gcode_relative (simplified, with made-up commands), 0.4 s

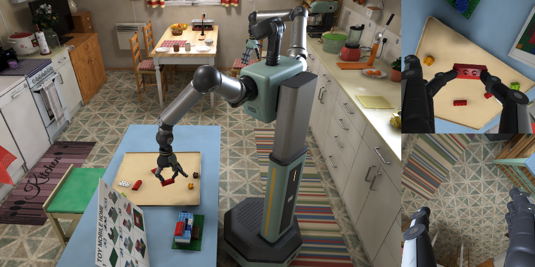R 528 -390 395, 0 0 -100, 0 100 0, 126, tips 0 -75 145, 23 74 147, 0 74 147, -23 74 147. L 133 638 167, 0 3 -100, 25 97 3, 37, tips 0 29 145, 23 -85 143, 0 -26 146, -23 -78 145. Base. Camera -769 1164 1112, 64 -52 -56, -65 -76 -3

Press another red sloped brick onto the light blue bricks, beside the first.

T2 G91 G1 X-79.2 Y-22.9 Z0.3 A0.0 B0.4 C30.3 S22.5
